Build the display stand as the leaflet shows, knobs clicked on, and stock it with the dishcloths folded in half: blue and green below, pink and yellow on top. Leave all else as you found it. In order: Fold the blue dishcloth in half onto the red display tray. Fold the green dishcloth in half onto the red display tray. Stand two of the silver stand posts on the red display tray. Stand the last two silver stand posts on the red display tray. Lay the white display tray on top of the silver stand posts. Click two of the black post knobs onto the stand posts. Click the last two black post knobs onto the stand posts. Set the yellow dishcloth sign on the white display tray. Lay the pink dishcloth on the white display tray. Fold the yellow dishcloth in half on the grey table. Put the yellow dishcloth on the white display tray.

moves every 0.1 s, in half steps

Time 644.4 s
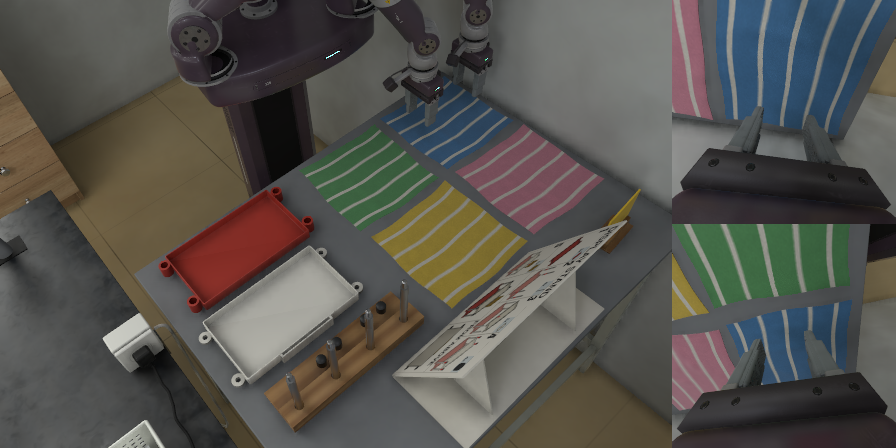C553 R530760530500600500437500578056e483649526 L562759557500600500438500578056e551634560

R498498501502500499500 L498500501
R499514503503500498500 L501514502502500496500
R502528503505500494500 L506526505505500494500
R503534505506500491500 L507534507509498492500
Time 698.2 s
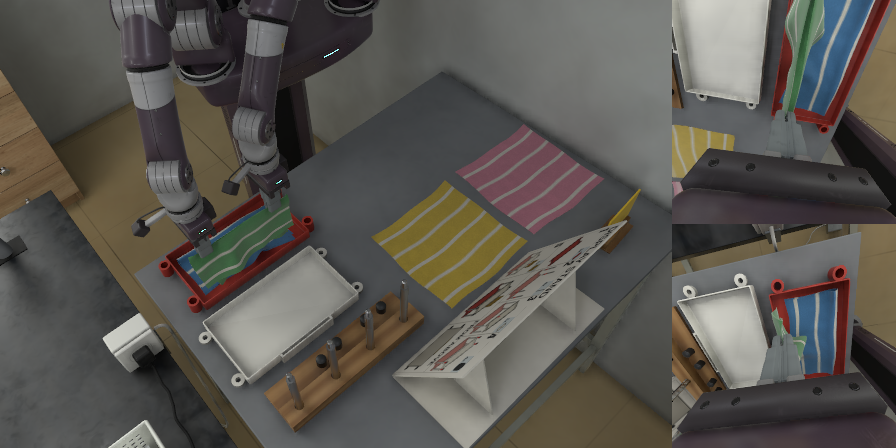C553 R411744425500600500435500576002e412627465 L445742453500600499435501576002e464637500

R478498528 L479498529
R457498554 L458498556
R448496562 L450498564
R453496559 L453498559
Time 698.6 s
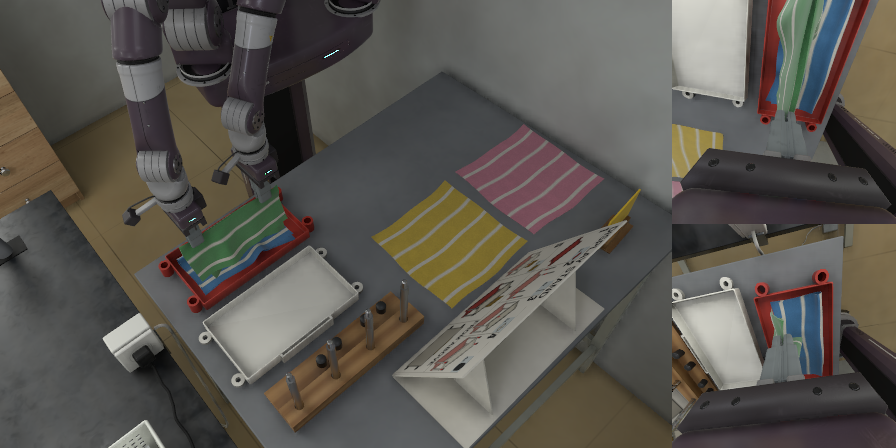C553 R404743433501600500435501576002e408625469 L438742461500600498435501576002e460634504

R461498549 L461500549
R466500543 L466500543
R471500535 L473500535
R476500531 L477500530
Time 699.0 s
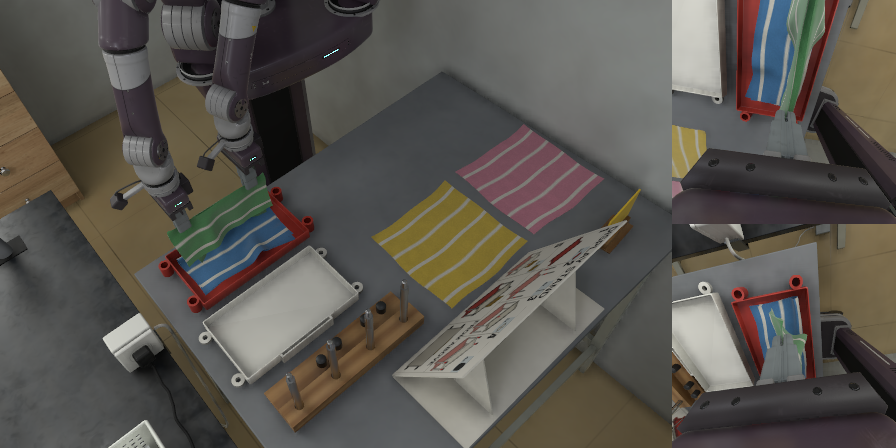C553 R397744442501600500435501576002e403623473 L430742470500600499435501576002e454632508

R481502525 L481504525
R485506520 L485508520
R489510515 L490512517
R492514510 L494514512
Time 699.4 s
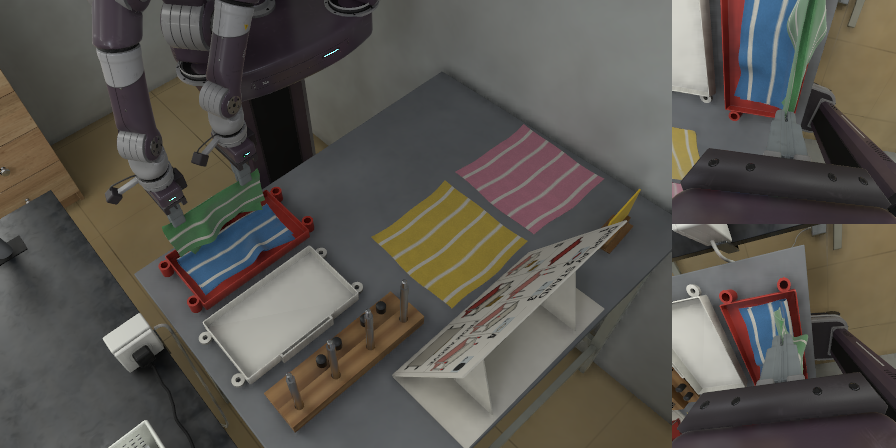C553 R393745447501600500435500576002e401623474 L426744474500600499436501576002e452633510

R498516504 L499516506
R501516502 L501518502
R503516498 L504518499
R505518497 L508520497
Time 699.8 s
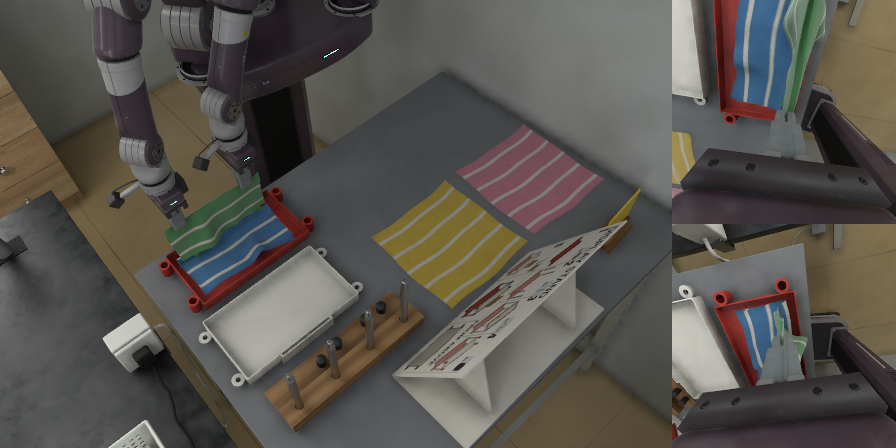C553 R393749447501600500435500576002e400626472 L426748474500600499436501576002e451635509

R509522492 L512524492
R514526485 L515526487
R518526480 L519528482
R521526478498500501500 L521528478
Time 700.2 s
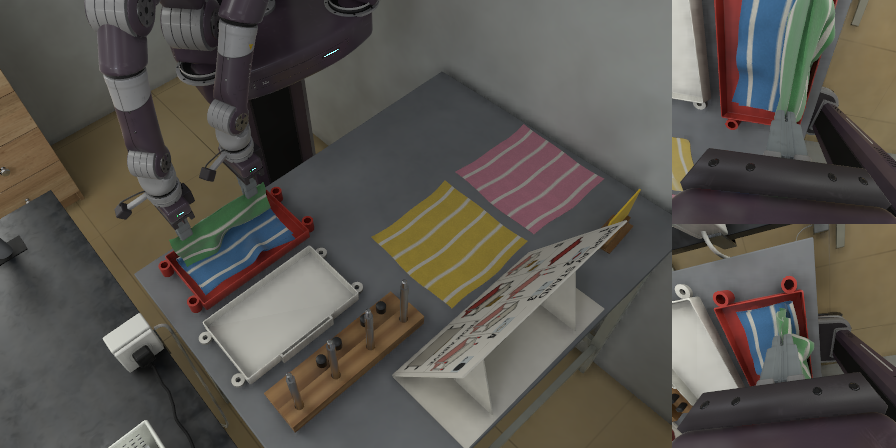C553 R396755444500600501435500576002e401631467 L429754471500600499435500576002e452640506

R521526478 L521526478
R520526479 L521526481
R518524480 L519526482
R518522480 L519524482
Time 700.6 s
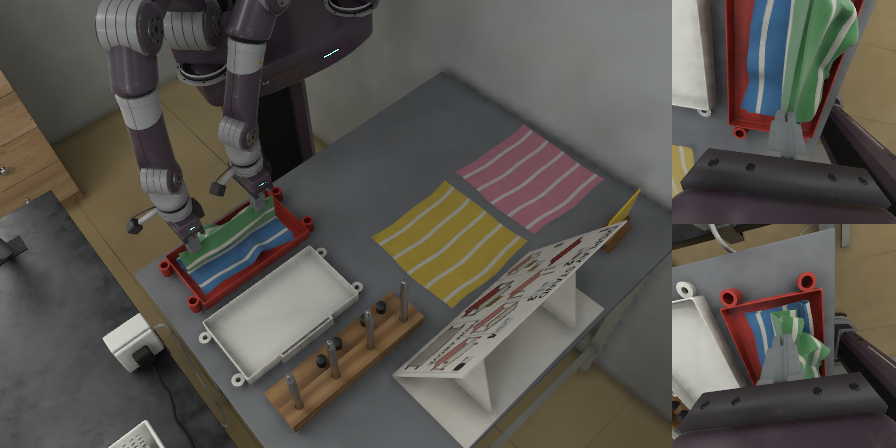C553 R400761439500600501435500576002e404637462 L433760466500600499435500576002e454646502

R516522481 L517522483
R516520481 L517522483
R517520483 L517522483
R516518484 L517520483
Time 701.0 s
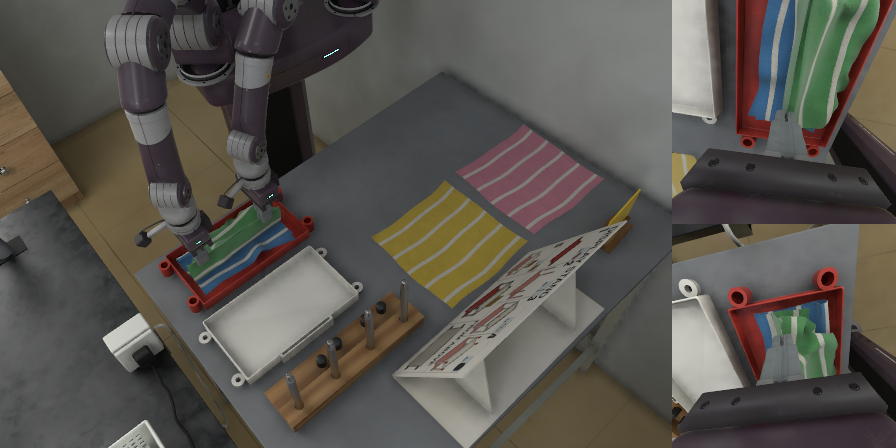C553 R404766435500600500435500576002e407642459 L436765462500600499435500576002e456652499

R516518484 L519518485
R516516484 L517518486
R515516483 L515516487
R514514485 L515514487
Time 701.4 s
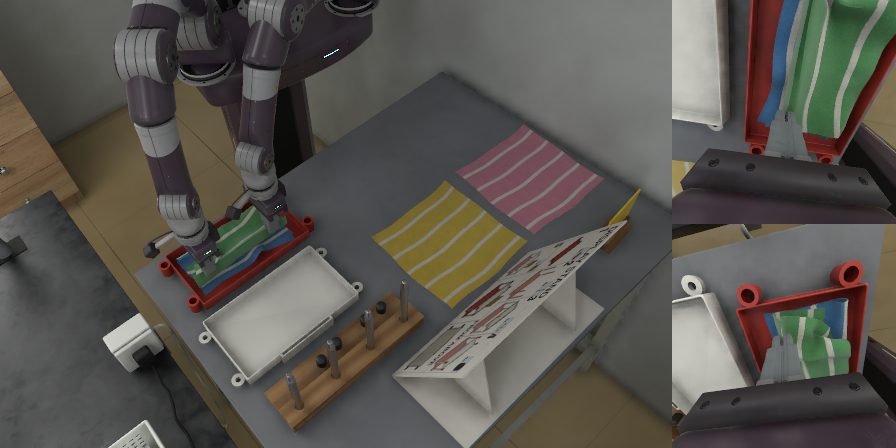C553 R407770431500600500435500576002e409647456 L440769458499600499435500576002e458656497

R507508493 L510508493
hold
R499496503
L501498504
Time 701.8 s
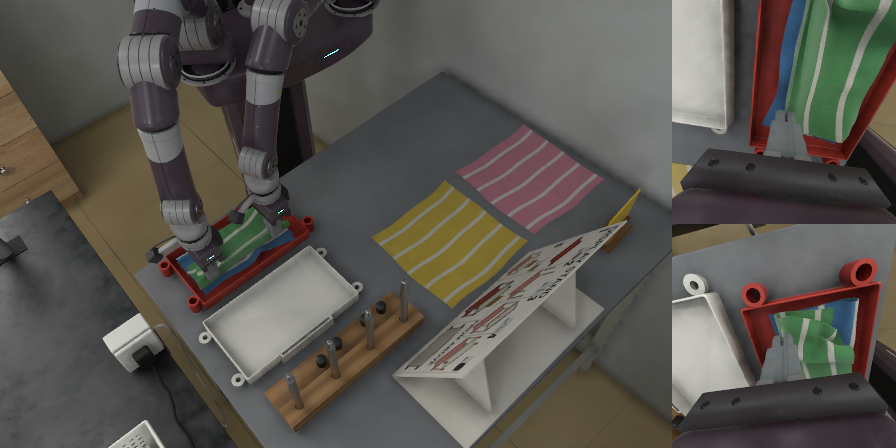C553 R408772430500600500436500576002e410648455 L441771457499600499435500576002e459658496

R501498502500500500510 L502498503502500499510
R501498502500500500508 L501498502502500499508
hold
R499496503
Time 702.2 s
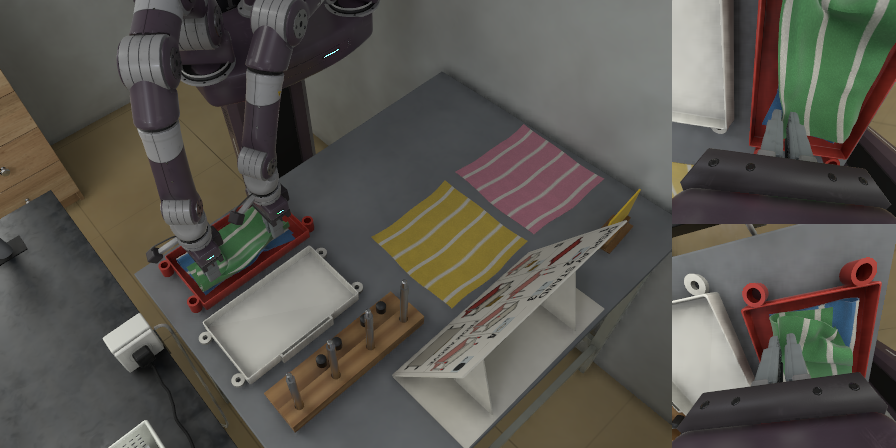C553 R408772429500600500436500576010e410648455 L441771457500600500435500576010e459658496

R499496503500500500510 L501498502498500501510
hold
R501498502 L501496502
L501496502
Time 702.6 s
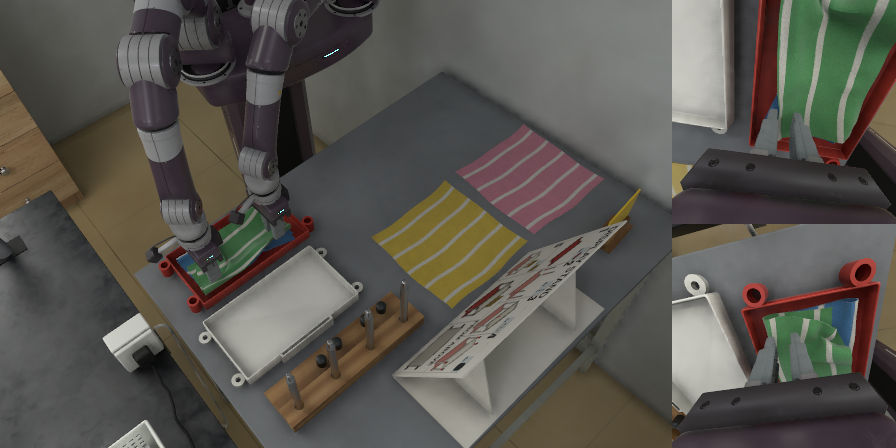C553 R408771429500600500436500576020e409648455 L441771457500600499435500576020e459658496

R501496502500500500503 L501496502500500500503
R504494499 L504496499
R505492497500500500503 L505492497500500500503
R507488495 L507488495
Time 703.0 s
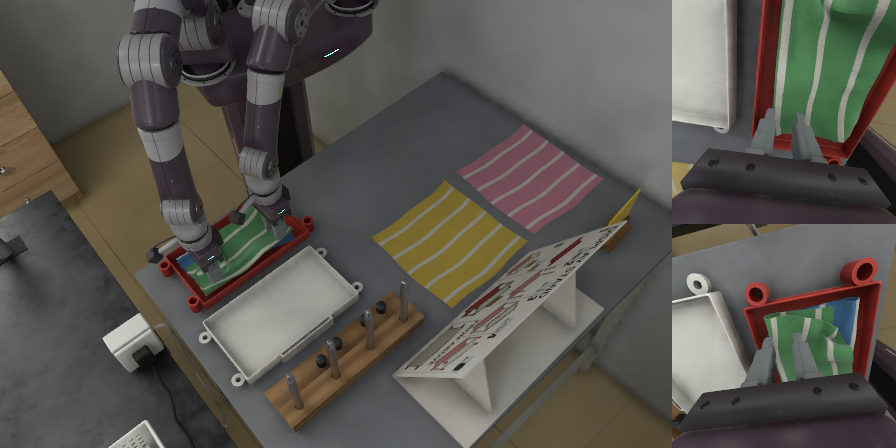C553 R408771429500600500436500576026e410647455 L441770456500600499435500576026e460658496

R505484497 L505484497
R504478499 L503480501
R501474502 L501474502
R499468503 L501468502
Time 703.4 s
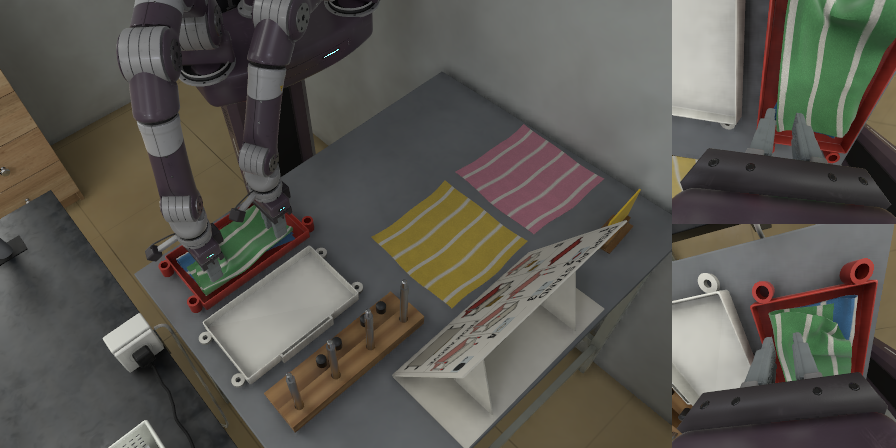C553 R409767428500600500436500576026e410644456 L442766456500600499435500576026e460655496

R501462504500500500503 L501462502500500500503
R502456503 L499456503
R501454502 L499454503
R499470503 L501468502
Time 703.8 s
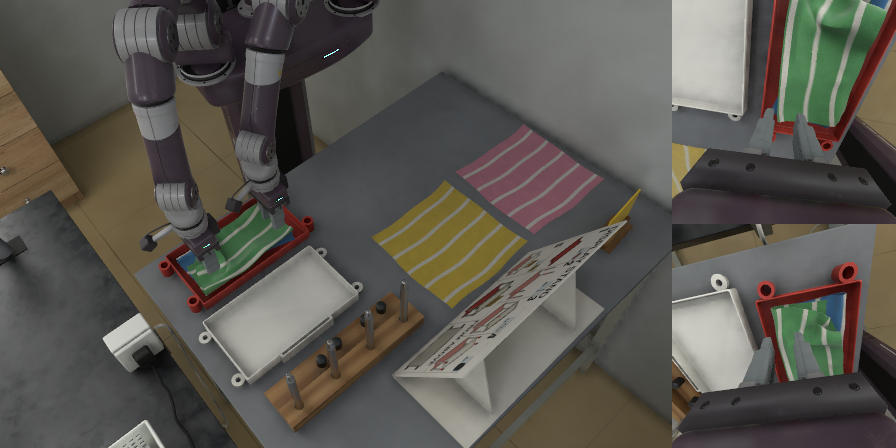C553 R409758428500600500436500576029e411637459 L442757456499600499435500576029e461648498

R499488503
hold
L499500503
hold
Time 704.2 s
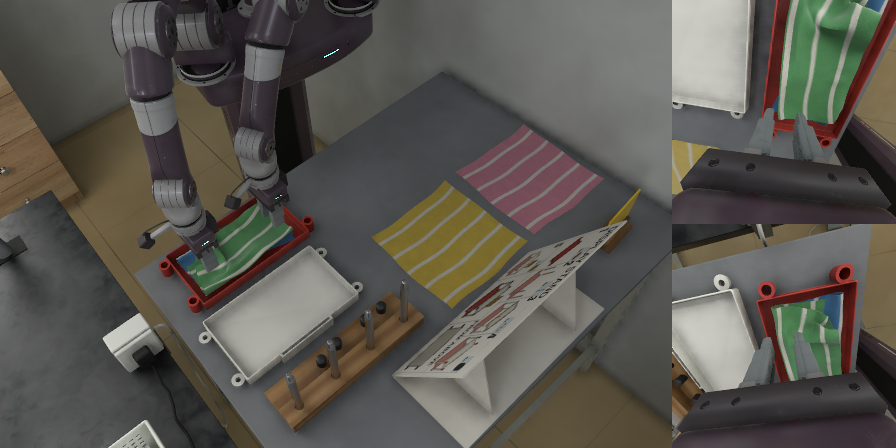C553 R409757428500600500436500576029e410636460 L442756455500600500435500576029e461647498

hold
R501496504
L501498504
hold
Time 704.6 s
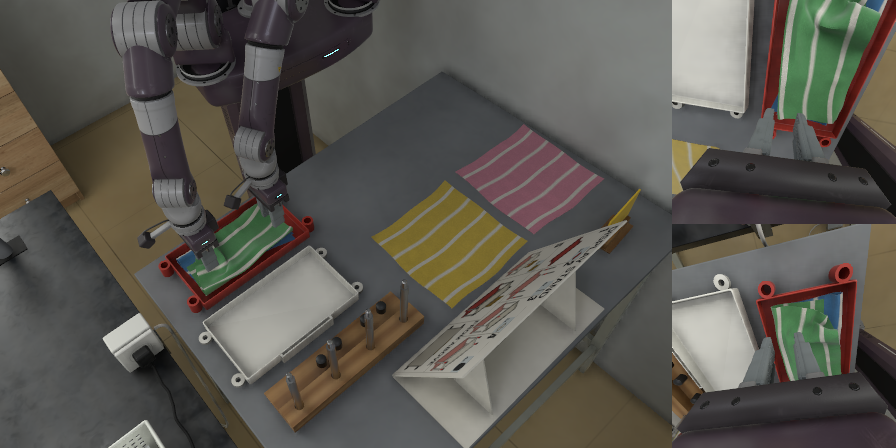C553 R409757428500600500436500576029e410636460 L442756456500600500435500576029e461647498

hold
hold
R484516523500500500491 L487514526500500500491
R468534542500500500484 L473530548500500500484
R463540548 L467538554
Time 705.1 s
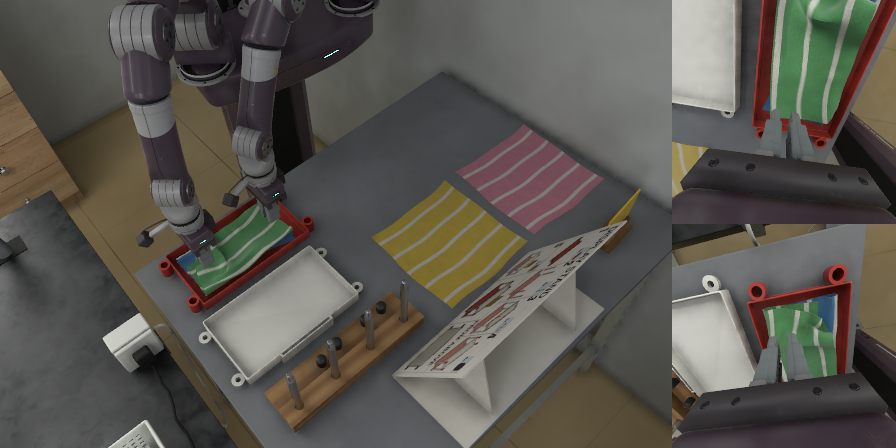C553 R406761432500600501436500576013e408638460 L439759460500600500435500576013e458647499

R466538543498500501494 L471536549499500498495
R476536531 L479534536
R485534520 L488532525
R494532509 L496530512
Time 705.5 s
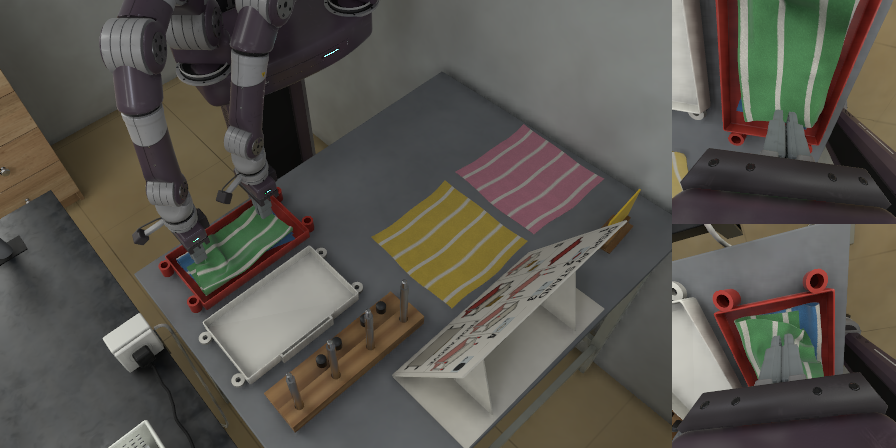C553 R400769439500600500436500576005e404644459 L434767468501600499435501576006e453651501

R499528506 L499528506
R499526503 L499528503
R499526503 L499526503
R501524502 L502524503
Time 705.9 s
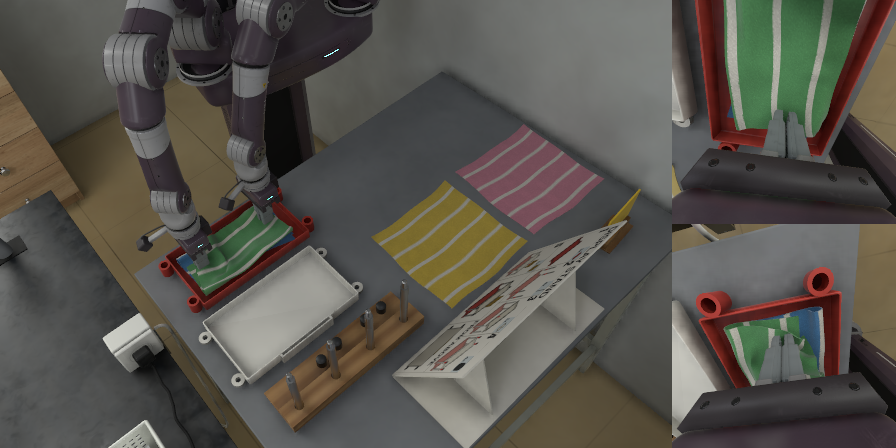C553 R400775439500600500436500576005e403649457 L434774468500600499435501576006e452657500

R501520502 L501520502
R501510502 L501512502
L499504503498500501497
hold
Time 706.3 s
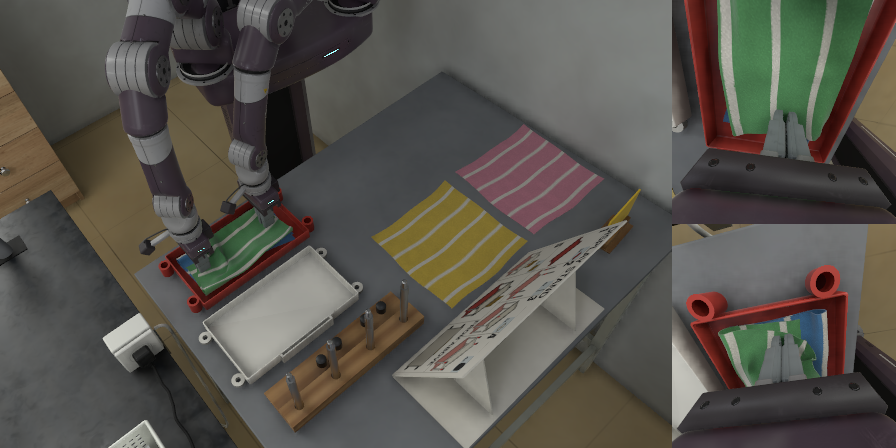C553 R400778439500600500436500576005e403652456 L434776468500600499435501576000e452659499

R499500503 L501502502500500500508
hold
hold
hold
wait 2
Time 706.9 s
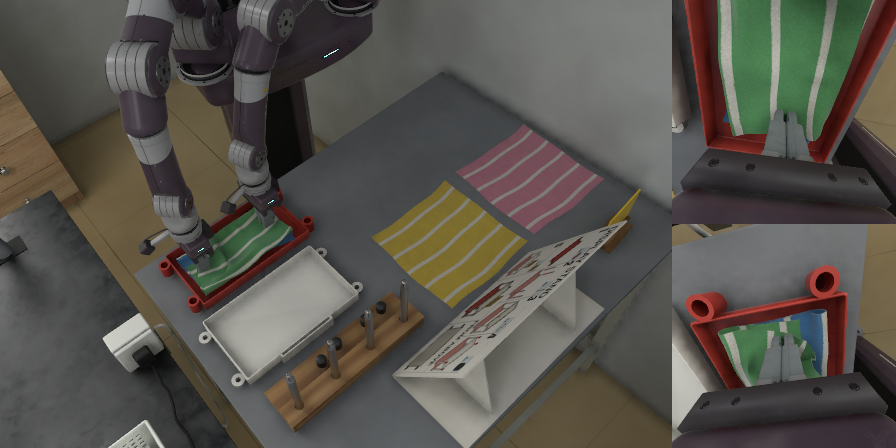C553 R400778439500600500436500576005e403652456 L434776468500600499435501576005e452659499

R502500496 L504502499
R502500489 L507500495
R503500486 L509500492
R501500484 L510502490
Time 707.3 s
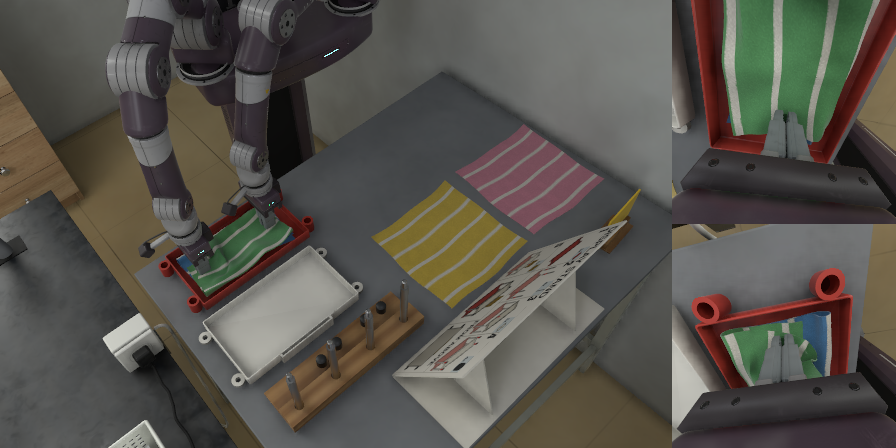C553 R400778437500600500436500576005e404652456 L435776467500600499436501576006e453660499

R500500483 L510500490
R501500484 L512500492
R503500491
hold
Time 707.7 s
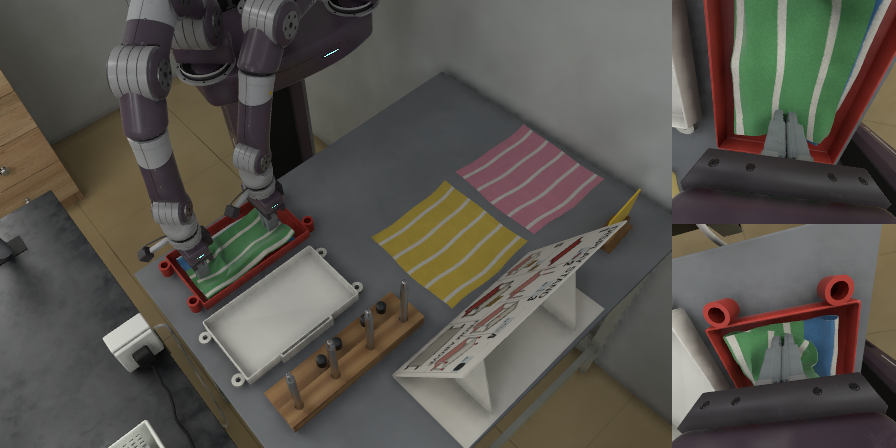C553 R400778435500600500436500577005e404653455 L436776466500600499435501576006e454660498

hold
hold
R496500508 L497500507
R491500516 L492500510
R491500518 L492500513
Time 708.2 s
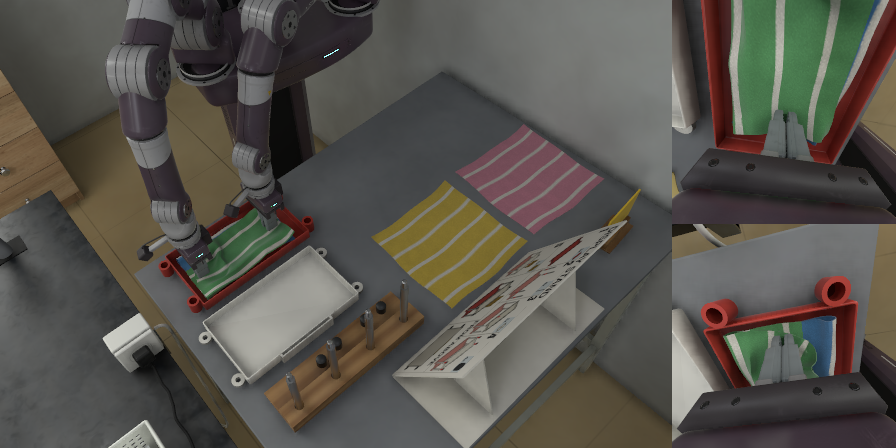C553 R400778436500600500435500576005e403652455 L436776466500600499435501576006e454660499

R493498517500500500504 L494498512500500500503
R498490511 L498492508
R501482504500500500503 L501482504
R503474501 L503474501
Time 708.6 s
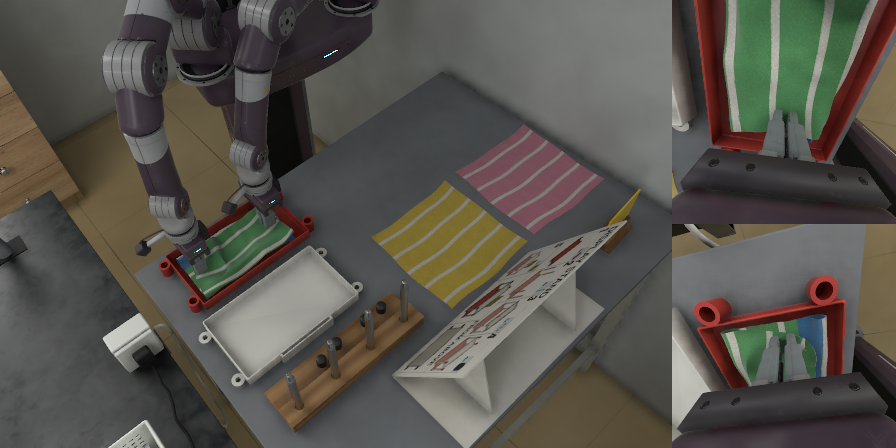C553 R399776438500600500435500576010e402651456 L435775467500600499436501576008e453658499

R504470499500500500506 L503470498500500500508
R509476496 L507476493
R516484489500500500507 L509484484500500500507
R527488479 L516490474
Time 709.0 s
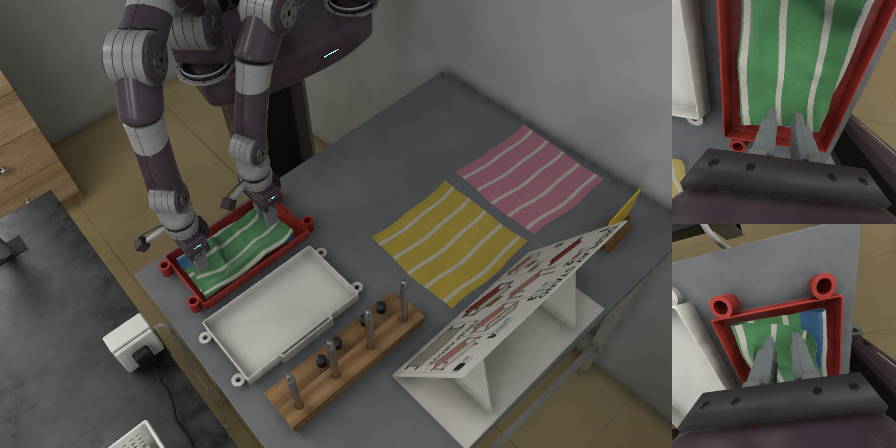C553 R400772436500600500435500576023e404647457 L436770465500600499435501576023e455655499

R538490471502500499506 L524492464500500500506
R548492467 L530494455
R550494463 L530494452
R533496477 L521496471
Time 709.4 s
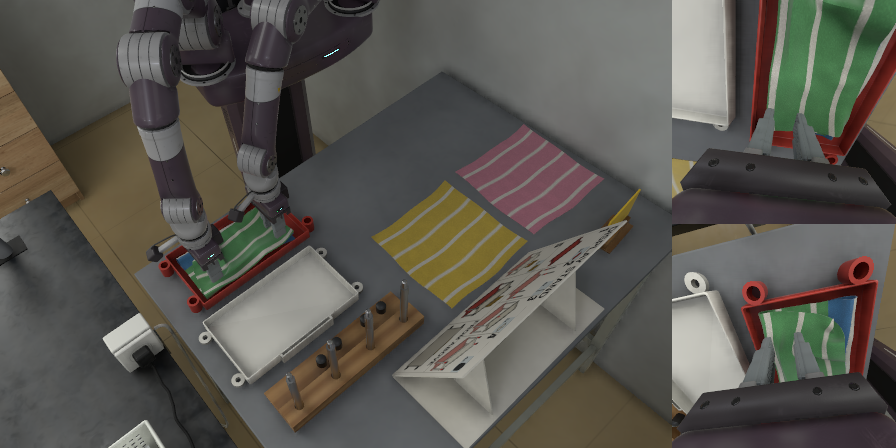C553 R409771429500600501436499576029e411647455 L442769456500600500435500576029e460657496

R513496494 L508498490
hold
hold
R506506501 L501504502
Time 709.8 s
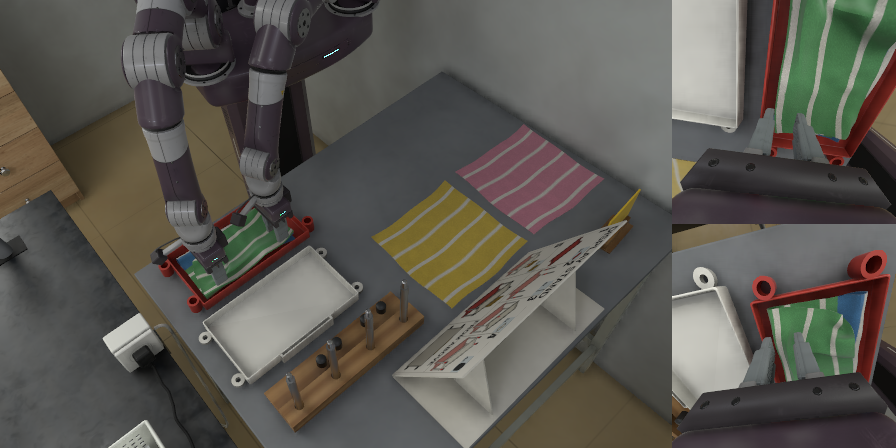C553 R411770428500600501436500576029e412647455 L442769455500600499435501576029e460658495

R509514499 L503510501
R507516500 L503514501
R503514501 L501514502
R499516503 L499516503
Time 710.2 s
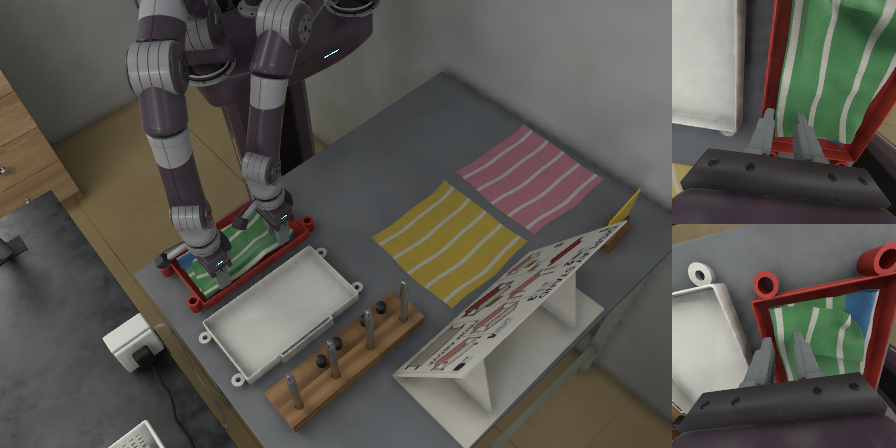C553 R412774427500600501435500576029e413650453 L443772454500600500435501576029e461661495

R499516503 L499516503
R501516502 L501518502
R501516502 L502518503
hold
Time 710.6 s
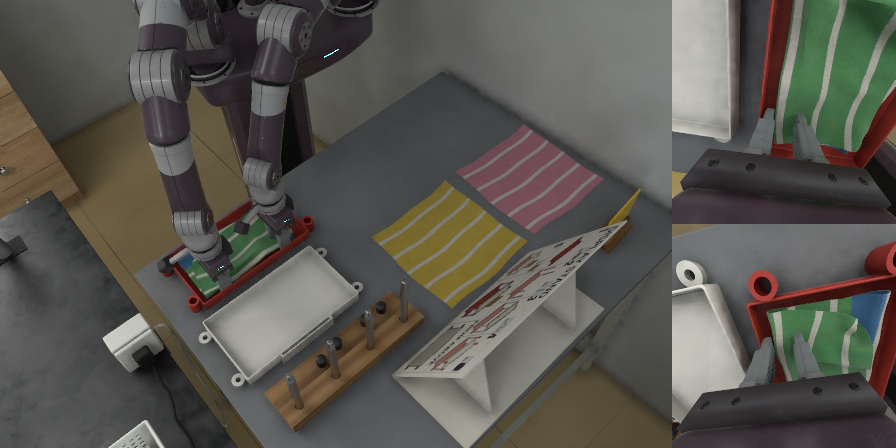C553 R412778427500600501435500576029e412654452 L443776454500600500435501576029e460664494

L499502503
hold
hold
hold
hold
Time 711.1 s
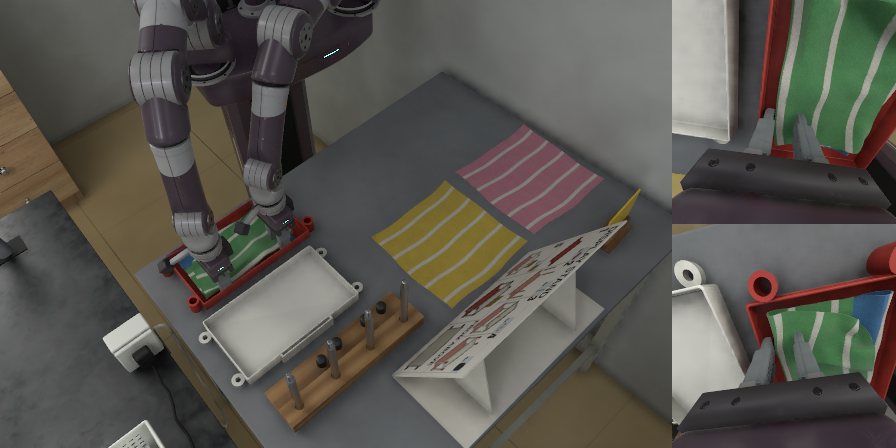C553 R412778427500600501435500576029e412654452 L443776454500600499435501576029e460665494

R501500502498500501490 L501500502498500501490
hold
L501500502500500500500
hold
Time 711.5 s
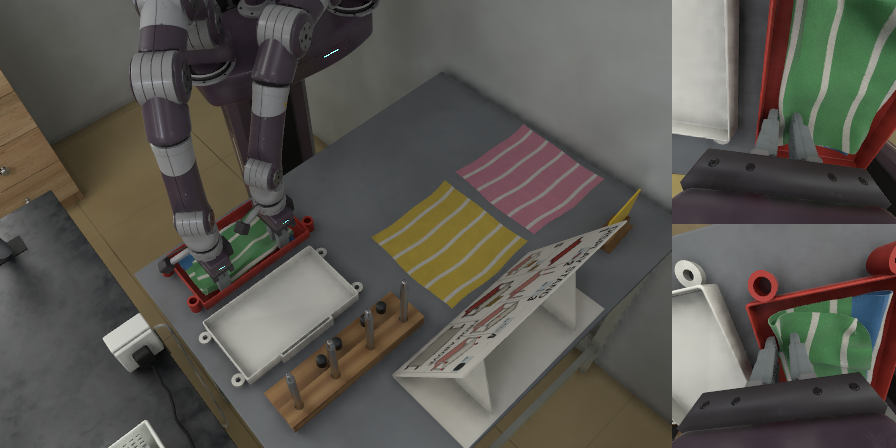C553 R412778427500600500435500576019e413654452 L443776454500600499435501576019e461665494

hold
hold
R499500503500500500490 L501500504500500500491
hold
L502500503500500500497
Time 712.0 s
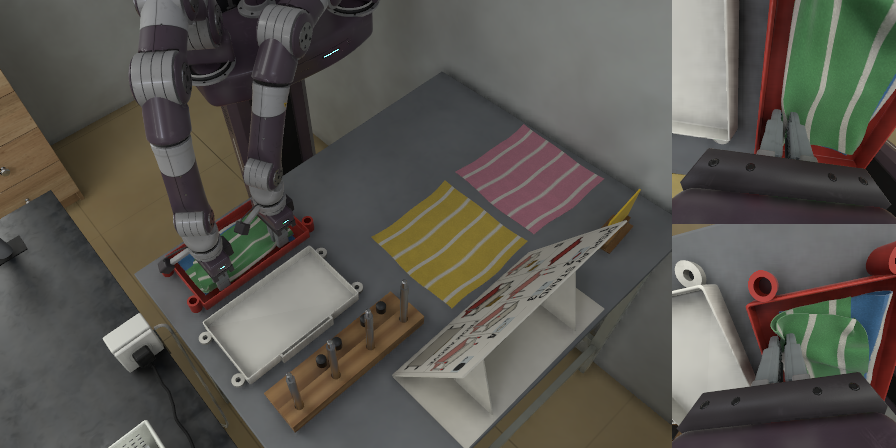C553 R412778427500600500435500576010e413654452 L443776454500600499435500576011e460665494

hold
hold
R499500503500500500495
R499500503500500500495
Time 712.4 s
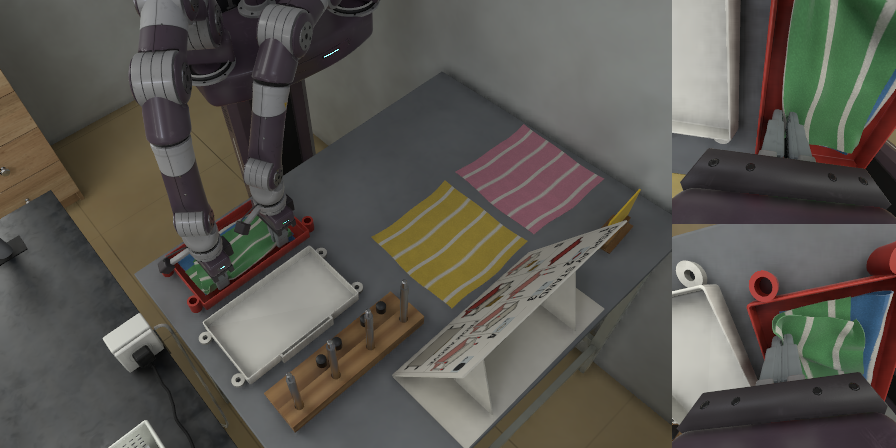C553 R412778427500600500435500576003e413654452 L443776454500600499435500576008e461664494

hold
hold
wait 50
R499498503 L499500503
R499496503 L499496503
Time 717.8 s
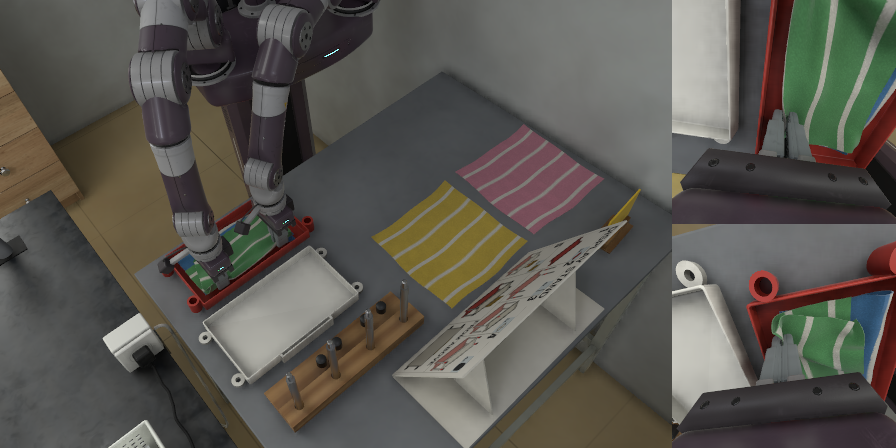C553 R412778427500600500436500576003e413654452 L443776454500600499435500576008e461664494

R499492503 L501492504
R499486503 L501488504
R501478504 L501480504500500500495
R499472506 L499472506
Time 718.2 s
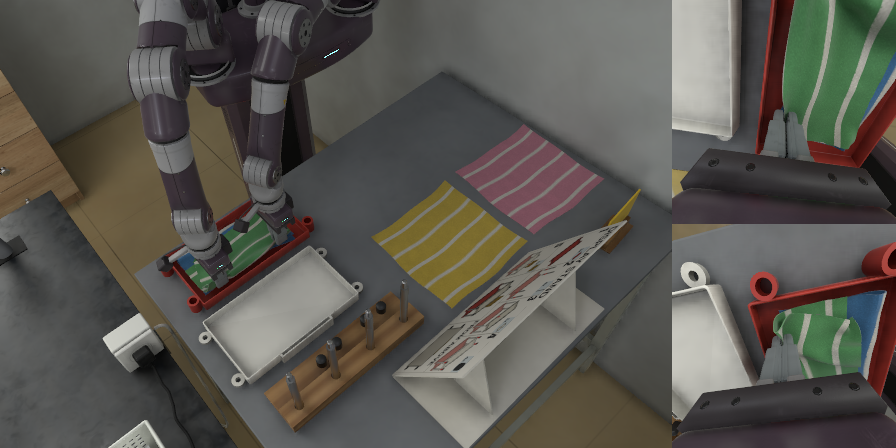C553 R412775427500600500435500576003e413652453 L443774454500600499435500576003e461662495

R497462507 L496462505
R497458507 L496458505
R498472504 L498470504
R499490503
